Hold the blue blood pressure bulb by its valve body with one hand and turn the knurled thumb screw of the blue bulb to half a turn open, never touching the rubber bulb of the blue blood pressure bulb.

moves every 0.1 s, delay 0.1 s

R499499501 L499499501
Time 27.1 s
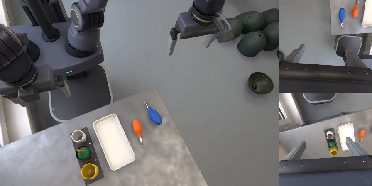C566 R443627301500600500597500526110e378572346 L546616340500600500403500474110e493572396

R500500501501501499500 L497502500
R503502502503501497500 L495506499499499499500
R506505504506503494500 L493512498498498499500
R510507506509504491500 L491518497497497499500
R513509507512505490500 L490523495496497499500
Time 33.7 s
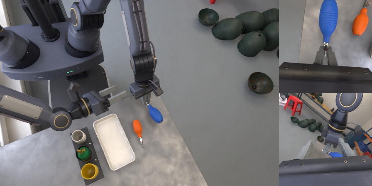C566 R494662326583517554551436442063e382606308 L520688324513596475414499450010e494574388

R521504515 L492469520495491506500
R520504515 L491470524494490508500
R519503513 L491472524494490508500
R515504512 L491476518495492506500
R509501507 L494484513497494504500
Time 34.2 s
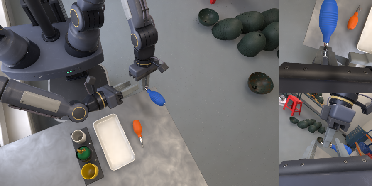C566 R507664334582517554551436442050e393611310 L516671336506594467425482436010e483568411

R504500503 L497492506498497502500
hold
hold
hold
R502500503500500499500
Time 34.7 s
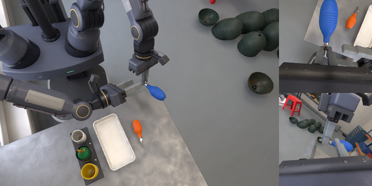C566 R508664335582517554551436442050e394612310 L515670337505594466427480434010e482568413

R506502506
R511503509500499499500 L499499501
R513502510500499499500
R511502509e513504506
R509501507
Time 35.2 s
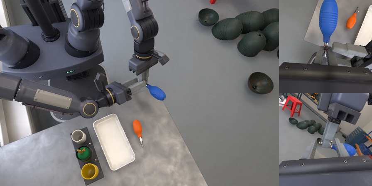C566 R514666338582516555551436443050e399615312 L515670337505594466427480434010e482568413

R506500505
R503500503
hold
hold
R499499501500500500495
hold
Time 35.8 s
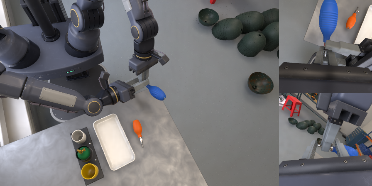C566 R516666340582516555551436442050e401615313 L515670337505594466427480434010e482568413

hold
R499499501500500500495
hold
R499499501500500500495
hold
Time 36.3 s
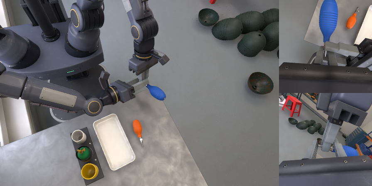C566 R516666340582516555551436442042e401615313 L515670337505594466427480434010e482568413

R498499501500500499495
hold
hold
R500499501500499500500
hold
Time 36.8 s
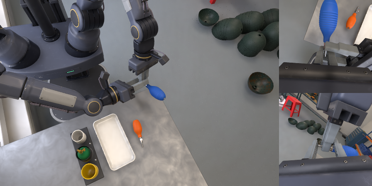C566 R516666340582515555550436442042e401616312 L515670337505594466427480434010e482568413

R501500502500498501500
R501500503500497501500
R502500504499496501500
R502500504499495501500
R502500505500495502500
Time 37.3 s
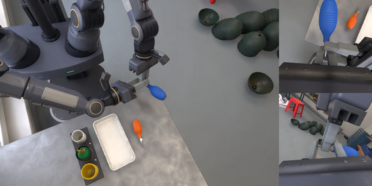C566 R516667340580517558554436445042e403616314 L516670338505594466428480434010e482568413

R502500505500495502500
R502500505500494501500
R503500506500494501500
R503500506500494501500
R502500506500494501500
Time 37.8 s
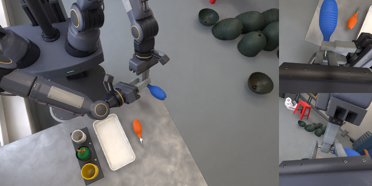C566 R518667341572519567562438451042e409617317 L516670338505594466428480434010e482568413

R501500506500494501500
R501500506500494502500
R501500505500495501500
R501500505500496501500
hold
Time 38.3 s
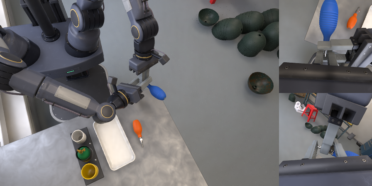C566 R518667343564521574568440458042e413620319 L515670338505594466427480434010e482568413

hold
hold
hold
R499499501
hold
hold
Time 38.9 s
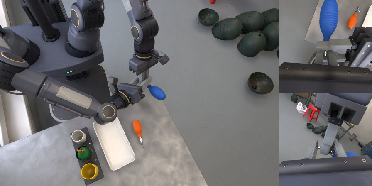C566 R518667343563522574569441459042e413620319 L515670338505594466427480434010e482568413

hold
R499499501
hold
hold
R499499501
R499499501500500500510
R499499501500500500509
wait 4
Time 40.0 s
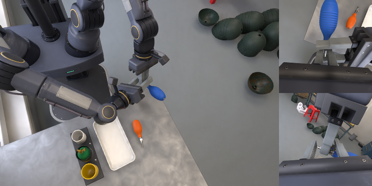C566 R518667343563522574569441459051e413620319 L515670337505594466427480434010e482568413

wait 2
R498498499
R494497495500500499500
R489496489
R483492483
R478488477
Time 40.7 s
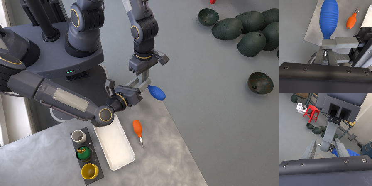C566 R514666338564521574569440458051e410619317 L515670337505594466427480434010e482568413

R475484474 L500502498501501499500
R476480474 L502507494502503497500
R477478474 L504514487503506495500
R477478475 L505520481504509493500
R481481479 L506525478505510492500
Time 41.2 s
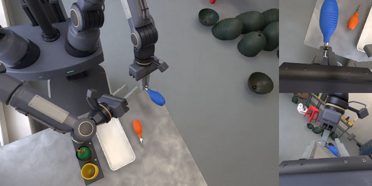C566 R501655323564521574569440458051e399613313 L517676332508595470421488440010e487570404

R486486486 L506527478505510491500
R491492493 L506526482504508492500
R496496498 L503523489502505495500
L501518496500503498500
L500514499
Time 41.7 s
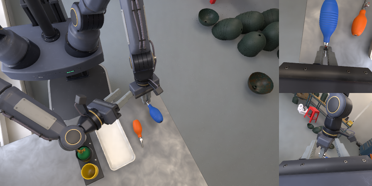C566 R498652319563521574569440458051e396611312 L520690324514596474413500450010e495575388

L499510501
L499507501
L499505501
L499503500
hold
